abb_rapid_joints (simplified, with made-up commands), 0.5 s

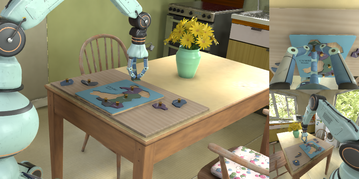R joints 16 37 85 4 47 111, 521 -158 76, 0 0 -100, -63 -78 0, 8, tips 0 -13 146, 10 6 145, -11 6 145. Torso joints 188. Base. Camera -706 -1003 598, 76 53 -37, 59 -81 6
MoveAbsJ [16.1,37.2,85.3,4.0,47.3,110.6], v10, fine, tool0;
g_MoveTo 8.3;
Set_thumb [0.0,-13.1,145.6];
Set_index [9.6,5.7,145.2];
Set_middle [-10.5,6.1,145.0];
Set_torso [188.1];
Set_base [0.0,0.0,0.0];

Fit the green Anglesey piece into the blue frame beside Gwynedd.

MoveAbsJ [16.4,38.5,87.4,4.4,43.9,126.5], v50, fine, tool0;
g_MoveTo 0.0;
Set_thumb [0.0,-1.5,140.1];
Set_index [-3.9,-2.1,137.0];
Set_middle [2.7,-2.5,136.9];
Set_base [-0.1,0.2,0.0];
